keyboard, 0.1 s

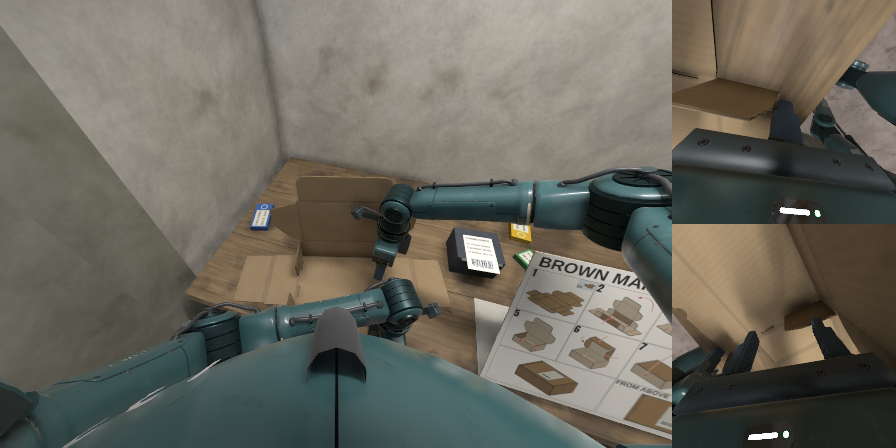R 119 545 363, -1 100 3, 36 -2 93, 74. L 109 617 195, 0 100 0, -3 0 -100, 0. Base. Head 0 48. Camera 631, 0 74 67, 100 0 0

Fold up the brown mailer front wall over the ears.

R> x1 L> r4 w2 i4
